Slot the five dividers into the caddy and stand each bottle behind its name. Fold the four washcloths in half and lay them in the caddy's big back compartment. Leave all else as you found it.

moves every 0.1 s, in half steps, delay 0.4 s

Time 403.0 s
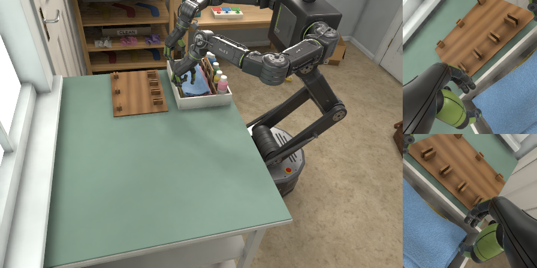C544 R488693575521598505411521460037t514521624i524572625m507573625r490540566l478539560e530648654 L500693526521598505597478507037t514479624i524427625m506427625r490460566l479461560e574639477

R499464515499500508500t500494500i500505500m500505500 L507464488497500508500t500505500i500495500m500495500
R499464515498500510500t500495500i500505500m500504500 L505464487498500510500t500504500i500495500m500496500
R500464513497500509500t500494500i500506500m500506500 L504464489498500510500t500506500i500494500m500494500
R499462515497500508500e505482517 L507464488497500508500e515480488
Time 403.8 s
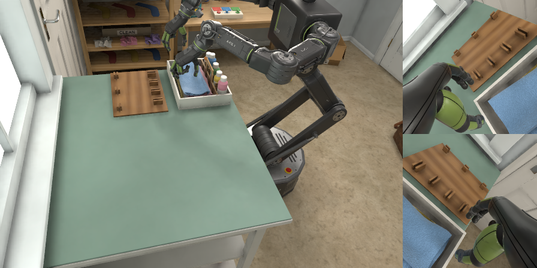C544 R486679579510599502409510459062t515509624i524585625m507585625r490540566l478539560e531643659 L501679521510600502599490507061t515491624i524415625m506415626r490460566l479461560e579634473

R507474532499500504500t500496500 L522474474501500504500t500504500m500496500
R507472532499500504500t500495500i500505500m500505500 L522472476499500504500t500505500i500495500m500495500
R507472534499500504500 L520472475499500504500
R507472534499500504500t500495500i500505500m500505500 L520472475499500504500t500505500i500495500m500495500
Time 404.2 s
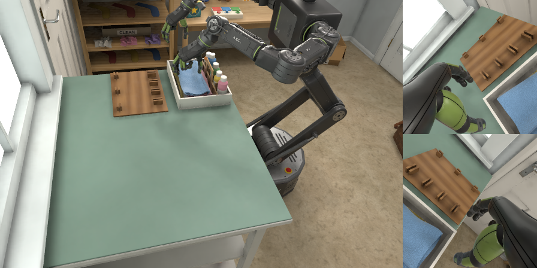C544 R486672585505600501409505459072t515503624i524590625m507591625r490540566l478539560e532639664 L503672517505600501600495507072t515497625i524410625m506409626r490460566l479461560e583631469

R505472532501500504500 L520472473499500504500
R508472531501500504500t500495500i500505500m500505500 L522472474499500504500t500505500i499495500m500495500
R507472532499500504500 L522472474499500504500
R507472534498500506500t500496499i500503500m500505500 L522472476501500504500t500504499i500496499m500495499
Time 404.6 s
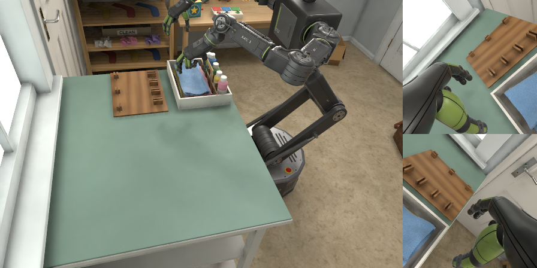C544 R487667592502600500409501459083t515498624i524596625m506596625r490540566l478539560e535638671 L507667511502600500600498507083t515502624i524404626m507404626r490460566l479461560e589630465

R505472534i500502500 L522472476501500504500m500497500
R505472532499500504500t501496499i500504499m500505500 L520472473498500506500t501504499i500496499m500496500
R507472532499500504500 L520472473
R507474532499500504500 L522474476499500504500
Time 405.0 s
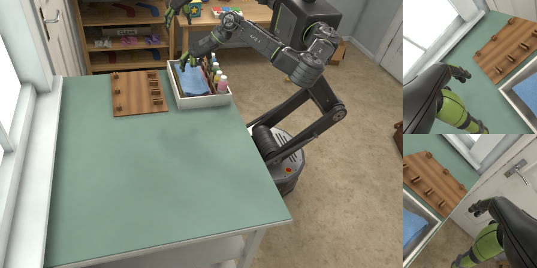C544 R488661599498600500409498459095t515492624i524602625m506601625r490540566l478539560e538636677 L511661506498600499600502507095t515508624i523398625m507399626r490460566l479461560e595629462

R506478525499500504500 L518478481
R504484518 L514484486499500502500
R503490510 L507490492499500502500
hold
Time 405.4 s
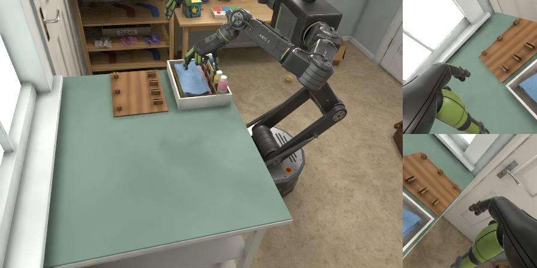C544 R489656606495600499409495460096t515488623i524606624m506606625r490540566l478539560e542635682 L515656500495600498600505507096t515512623i524394624m507394625r490460566l479461560e601628459

hold
hold
hold
hold
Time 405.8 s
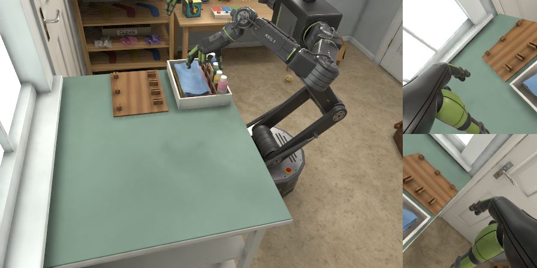C544 R489653609494600498409493459096t515488623i524606624m506606625r490540566l478539560e544634685 L517653497493600498600507507096t515512623i524394624m507394625r490460566l479461560e605628457

R501498503
R501500503 L501498503
hold
hold
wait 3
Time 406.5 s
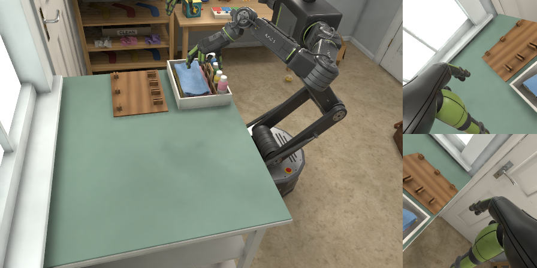C544 R489653609494600498409494459096t515488623i524606624m506606625r490540566l478539560e544634685 L517653497493600498600507507096t515512623i524394624m507394625r490460566l479461560e605628457

hold
hold
hold
hold
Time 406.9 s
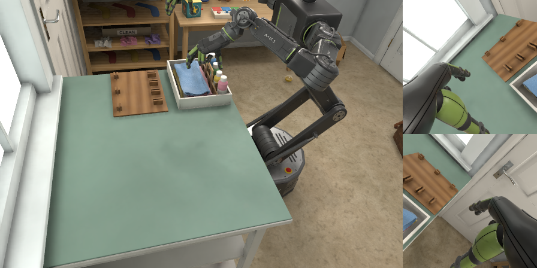C544 R489653609494600498409494459096t515488623i524606624m506606625r490540566l478539560e544634685 L517653497493600498600507507096t515512623i524394624m507394625r490460566l479461560e605628457

hold
hold
hold
hold
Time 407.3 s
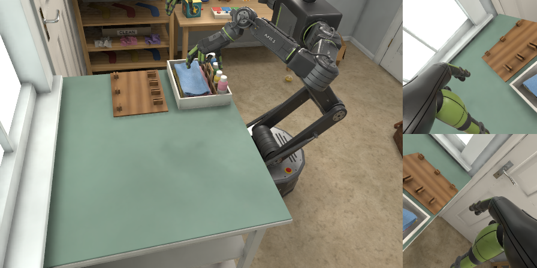C544 R489653609494600498409494460096t515488623i524606624m506606625r490540566l478539560e544634685 L517653497493600498600507507096t515512623i524394624m507394625r490460566l479461560e605628457

done
